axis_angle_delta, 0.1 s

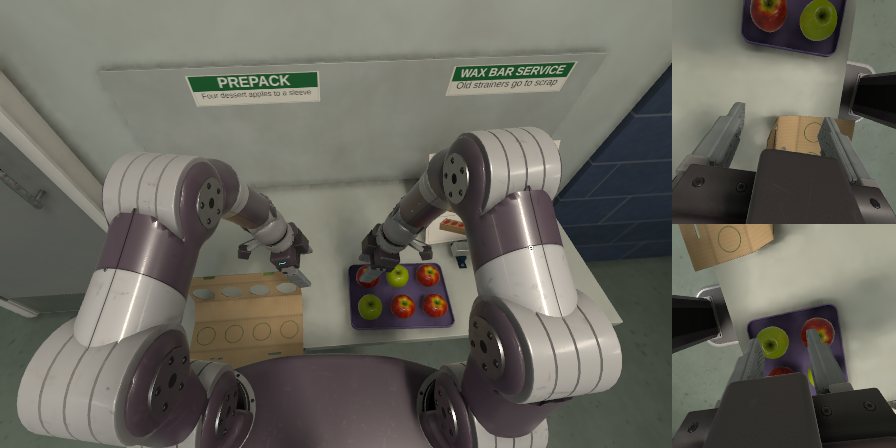R 380 -72 191, -1 33 -94, 100 -1 -1, 48. L 383 79 193, 0 -34 -94, -100 -1 0, 82. Base. Head 0 53. Camera 16 3 859, 60 0 -80, 0 -100 0

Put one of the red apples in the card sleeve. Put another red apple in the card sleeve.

right position: 0.0 -0.2 0.0; rotation: 0.99 0.14 0.01 0.1
left position: 0.0 -0.2 0.0; rotation: 0.99 0.16 0.01 0.1
base: -1.4 -5.7 1.1
head: 0.0 -0.2
